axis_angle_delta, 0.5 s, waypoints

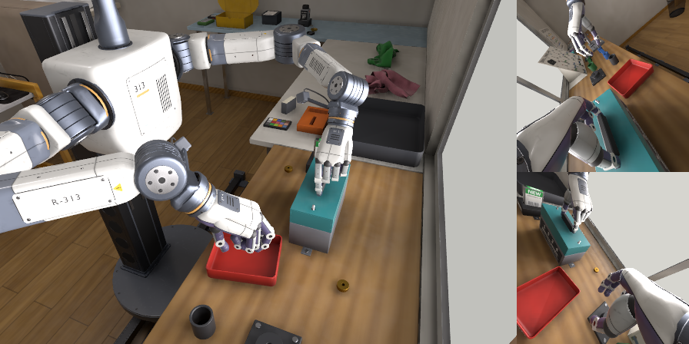R 501 -285 182, 0 0 -100, 88 47 0, 44, tips 15 18 124, 24 76 125, 6 76 125, -10 40 66, -21 39 60. L 591 2 136, 0 0 -100, 0 100 0, 52, tips 15 1 125, 15 -89 126, 6 -44 71, -10 -40 63, -21 -39 57. Base. Camera 692 -637 659, -31 72 -62, 93 37 -3

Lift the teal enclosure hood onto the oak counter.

right position: 0.0 0.0 0.0; gripper: 4.4; thumb: 0.0 0.0 0.0; middle: 0.0 0.0 0.0; ring: 0.0 0.0 0.0; little: 0.0 0.0 0.0
left position: 0.0 0.0 1.5; rotation: 0.91 0.36 -0.21 0.1; gripper: 3.7; thumb: 0.1 -2.0 0.1; index: 0.1 2.0 -0.1; middle: 0.0 0.0 -0.5; ring: 0.0 0.0 -0.5; little: 0.0 0.0 -0.4
base: 0.0 0.0 0.0
